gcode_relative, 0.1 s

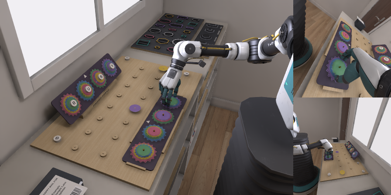R 374 -350 39, 0 1 -100, 42 91 1, 61, tips 15 9 124, 24 85 125, 6 85 125, -10 41 64, -22 39 58. Base. Camera 378 585 756, 9 -79 -61, -99 -13 2

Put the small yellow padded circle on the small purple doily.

G91 G1 X0.0 Y0.1 Z5.4
